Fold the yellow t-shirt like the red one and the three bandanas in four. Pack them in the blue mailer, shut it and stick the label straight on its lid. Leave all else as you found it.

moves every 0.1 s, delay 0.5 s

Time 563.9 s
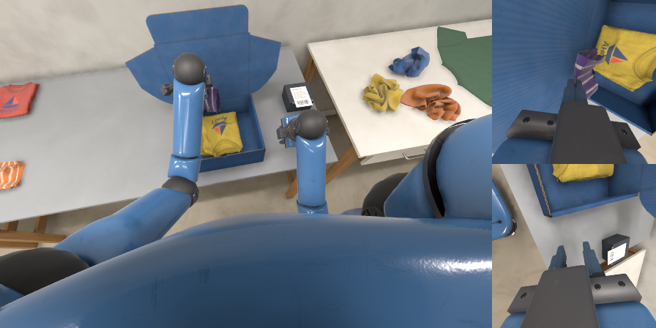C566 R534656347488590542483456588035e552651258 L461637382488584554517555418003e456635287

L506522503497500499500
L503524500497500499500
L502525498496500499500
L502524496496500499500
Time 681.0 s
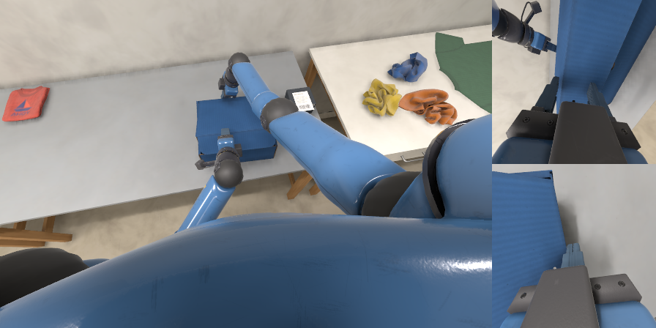C566 R476682413466593517487478597000e524608331 L484657345489558581508582443057e446651237

L499502506497500500500
L499501506497500499500
L499501506497500499500
L499501505497499500500
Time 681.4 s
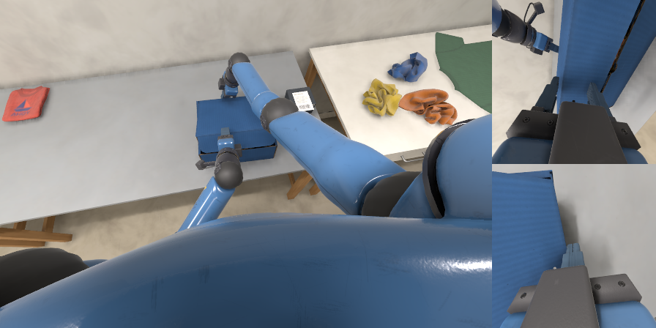C566 R476682413466593517487477597000e524608331 L484658346489555583507584446057e445651236

L499501505497499500500
hold
L499501503499500500500
L500501502
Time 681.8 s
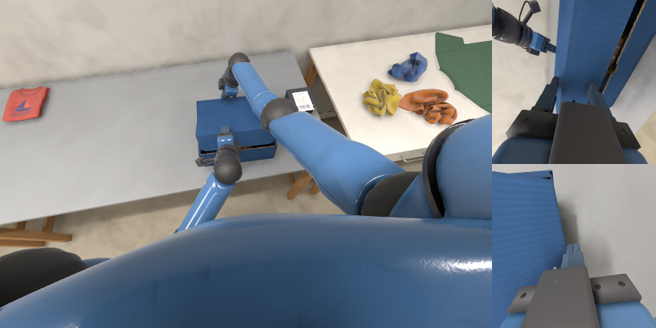C566 R476682413466593517487477597000e524608331 L483659348490558581508581442057e447651238

hold
hold
L500500502500500500500
L500501503498500499500
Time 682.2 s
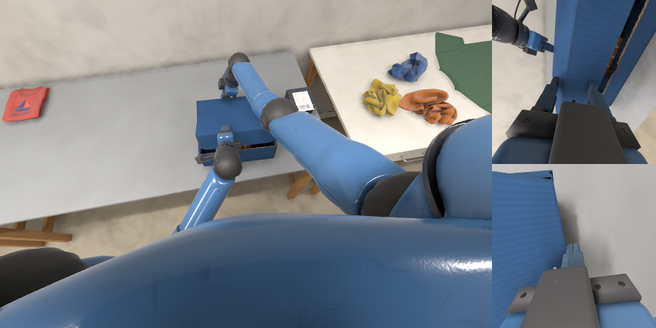C566 R476682413466593517487477597000e524608331 L483659349489561578508579439057e448651240

L500502503498500499500
L499502503499500500500
L499503502
L500504501502500500500
L500505500
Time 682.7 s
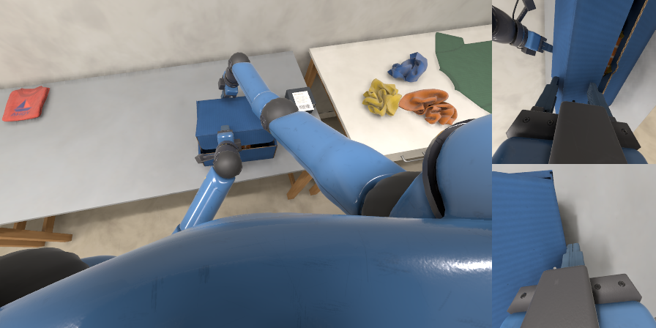C566 R476682413466593517487477597000e524608331 L483660349490563577508578438057e449651241

L500505500502500500500
L500506500503500501500
L500506500503500501500
L500505500502500500500
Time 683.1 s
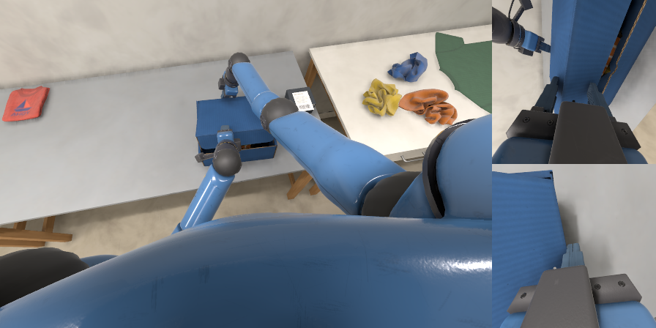C566 R476682413466593517487477597000e524608331 L483661350490564576509577437057e449651242

L500505501502500500500
L500505501502500500500
L500504500502500500500
L500504500502500500500
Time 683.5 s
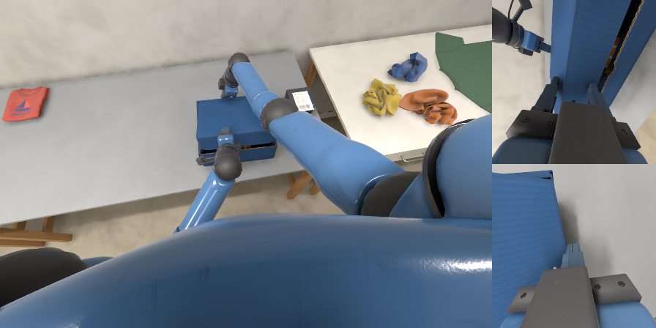C566 R476682413466593517487477597000e524608331 L483663349490561578508579439057e448651239

L500505500502500500500
L499504501502500501500
L499504501502500501500
L500504501502499500500
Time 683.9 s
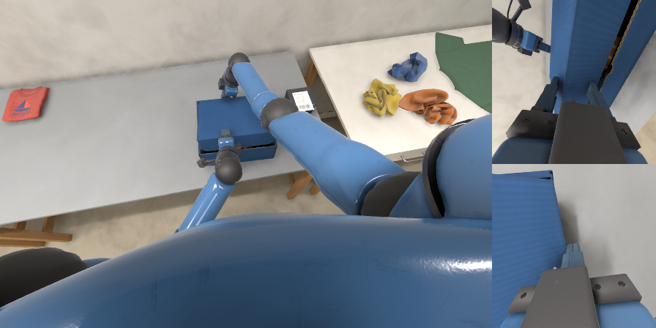C566 R476682413466593517487477597000e524608331 L483665349490559580508581441057e447651238

L500503501
L500503501501500500500
hold
L500502501501500500500
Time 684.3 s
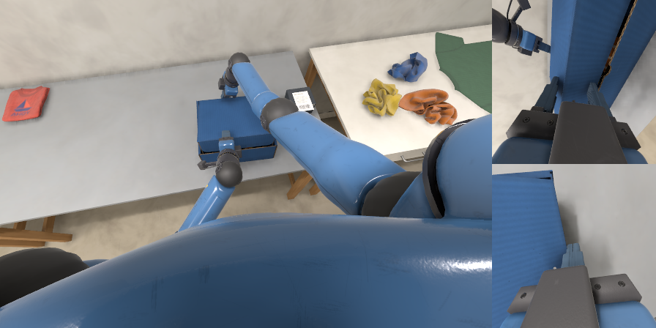C566 R476682413466593517487477597000e524608331 L483666348489556582507583444057e446651236

hold
hold
hold
L500500501499500500500
